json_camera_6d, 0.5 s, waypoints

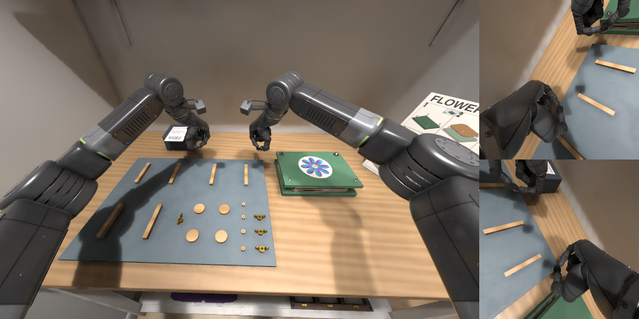R 72 -35 561, 11 87 48, -45 -38 81, 5, tips 17 32 107, 18 60 108, 6 44 67, -10 41 60, -21 40 54. L -146 -39 567, -12 87 48, -49 36 -79, 6, tips 17 -31 107, 18 -61 108, 6 -44 67, -10 -42 60, -22 -40 54. Base. Head 0 30. Camera 435, 0 -76 -65
{"right": {"position": [0.072, -0.035, 0.561], "rotation": [-0.888, 0.301, -0.349, -0.447, -0.384, 0.808], "gripper": 0.005, "thumb": [0.017, 0.032, 0.107], "index": [0.018, 0.060, 0.108], "middle": [0.006, 0.044, 0.067], "ring": [-0.010, 0.041, 0.060], "little": [-0.021, 0.040, 0.054]}, "left": {"position": [-0.146, -0.039, 0.567], "rotation": [0.861, 0.331, -0.387, -0.495, 0.363, -0.789], "gripper": 0.006, "thumb": [0.017, -0.031, 0.107], "index": [0.018, -0.061, 0.108], "middle": [0.006, -0.044, 0.067], "ring": [-0.010, -0.042, 0.060], "little": [-0.022, -0.040, 0.054]}, "base": [0.000, 0.000, 0.000], "head": [0.001, 0.517]}

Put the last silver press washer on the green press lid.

{"right": {"position": [0.122, -0.044, 0.568], "rotation": [-0.873, 0.316, -0.372, -0.468, -0.327, 0.821], "gripper": 0.001, "thumb": [0.017, 0.034, 0.106], "index": [0.019, 0.056, 0.106], "middle": [0.006, 0.044, 0.067], "ring": [-0.010, 0.041, 0.060], "little": [-0.021, 0.040, 0.055]}, "left": {"position": [-0.089, -0.044, 0.569], "rotation": [0.860, 0.336, -0.385, -0.488, 0.314, -0.814], "gripper": 0.003, "thumb": [0.017, -0.033, 0.105], "index": [0.019, -0.057, 0.106], "middle": [0.006, -0.044, 0.068], "ring": [-0.010, -0.041, 0.059], "little": [-0.021, -0.040, 0.054]}, "base": [0.000, 0.000, 0.000], "head": [0.001, 0.517]}
